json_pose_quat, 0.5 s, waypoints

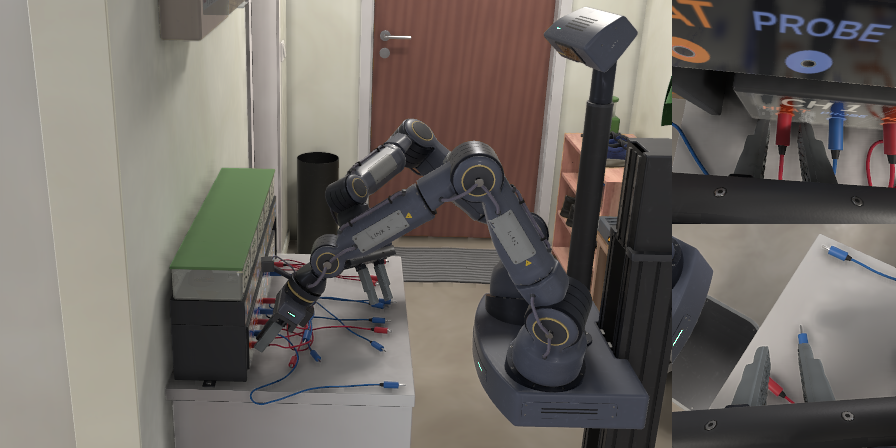R 403 117 100, -33 47 -82, 83 56 0, 25. L 634 215 46, 57 0 -82, 0 -100 0, 25. Base. Camera 470 1699 858, 1 -93 -36, -100 -2 1
{"right": {"position": [0.403, 0.117, 0.100], "rotation": [0.267, -0.447, -0.842, -0.139], "gripper": 0.025}, "left": {"position": [0.634, 0.215, 0.046], "rotation": [0.001, -0.953, 0.001, -0.302], "gripper": 0.025}, "base": [0.000, 0.000, 0.000]}

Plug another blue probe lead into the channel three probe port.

{"right": {"position": [0.403, 0.118, 0.100]}, "left": {"position": [0.620, 0.220, 0.066], "rotation": [0.003, -0.954, 0.004, -0.298]}}
